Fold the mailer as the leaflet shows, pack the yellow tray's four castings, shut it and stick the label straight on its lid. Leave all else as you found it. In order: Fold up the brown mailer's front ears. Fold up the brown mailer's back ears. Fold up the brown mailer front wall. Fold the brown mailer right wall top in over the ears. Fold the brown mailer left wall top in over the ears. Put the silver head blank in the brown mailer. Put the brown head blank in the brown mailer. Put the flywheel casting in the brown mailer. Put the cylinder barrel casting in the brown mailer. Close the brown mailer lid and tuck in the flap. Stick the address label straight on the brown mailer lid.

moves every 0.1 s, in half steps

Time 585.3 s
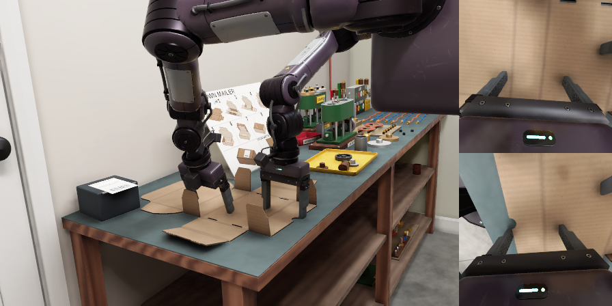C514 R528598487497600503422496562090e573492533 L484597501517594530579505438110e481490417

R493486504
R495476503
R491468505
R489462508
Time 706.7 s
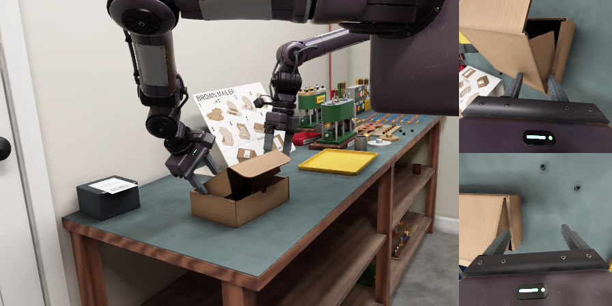C514 R530576533481597487553521582099e612488550 L484578490537582544447557438050e475479395

R536434452518474509500e539466505
R534438439516474509460
R531442434516472509460
R525448432516472509460
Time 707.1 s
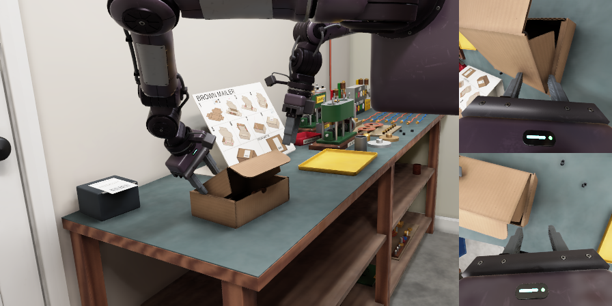C514 R537562520475597496532513594042e621482550 L484578490537582544447557438050e475479396

R503468424516474509460
R481490417516476509465
R461506414514476509500e414498491
R454514413513478507500e403498483
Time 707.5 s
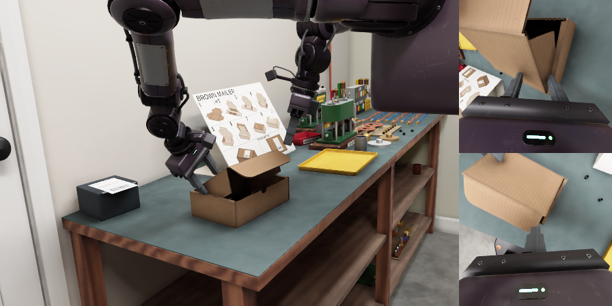C514 R532560502469595502514503599000e610480549 L484578490537582544447557438050e475479396

R452518412514478509500e393504473
R453518414514478509500e393508464
R453516414514478509500e397510455
R456518421511480508500e408508454
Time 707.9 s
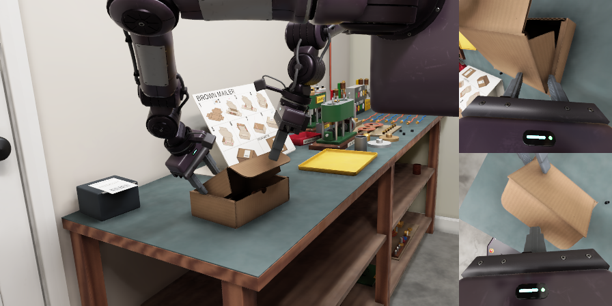C514 R521564483462592506497492600000e586481541 L484578490537582544447558438049e475479395

R469530458507488505500e448518471
R478538498e487524493
R484538517
R483532520
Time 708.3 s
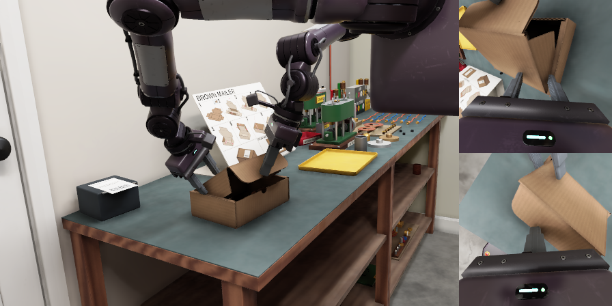C514 R516572481461592506494490599000e579485537 L484578490537582544447558438050e475479395

R480526522
R480522522 L502518495496500500500
R490524512 L502522495487500509500
R502528504 L503524496476500519500e507502544
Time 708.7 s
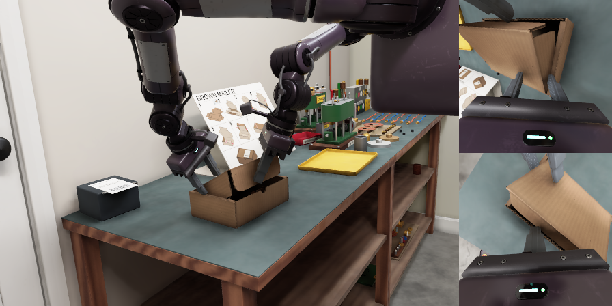C514 R513577484461592506494490599000e580489538 L484578490532586539444551435049e476478398

R504530500 L504526495471500522500e508496554
R505526497 L504526495471500522500
R504518495 L503524494473500521500
R504512495 L503522494477498517500
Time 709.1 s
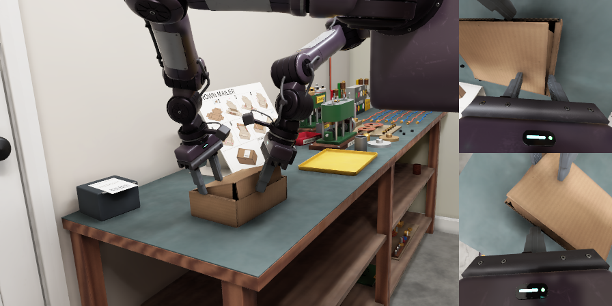C514 R514582483461592507494490599000e579491537 L485581490517596522437528427049e478475409

R507506496 L502518495485498510500
hold
hold
hold
hold
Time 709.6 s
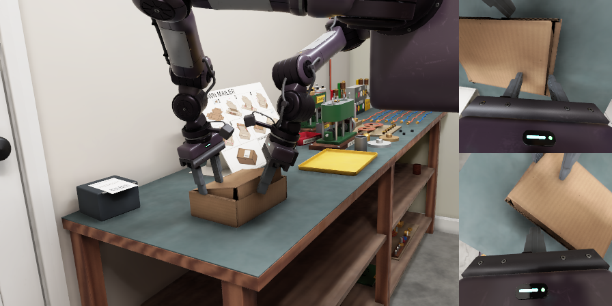C514 R514583483461592507494490599000e579492537 L485581490514597518437523426050e480474413

R500500500
hold
R500500500
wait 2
R515474510497498486500
R527450522495498473500
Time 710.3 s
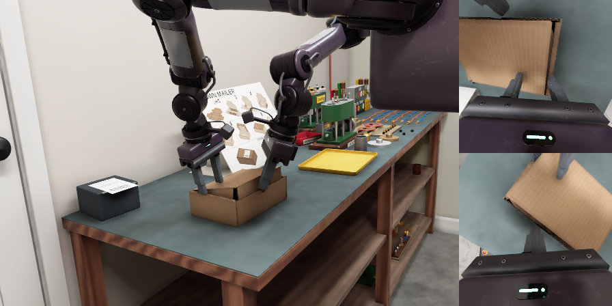C514 R516579485467594505492492599000e580490538 L485581490514597518437523426050e480474413

R517442527496498466500
R498450526497498463500e470446482 Le502510504
R478472527496498462500e452442464
R468498530495498464500e446452454 L496506493502498499500
